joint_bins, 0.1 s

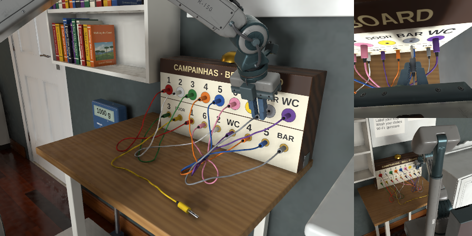R joints 5 48 -12 73 30 39 -42, 768 -115 168, 42 8 -90, 18 -98 0, 12. Torso joints 575. Camera 160 -542 394, 58 75 -32, 79 -61 1

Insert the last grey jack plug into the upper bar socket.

128 130 128 125 128 129 129 0 128
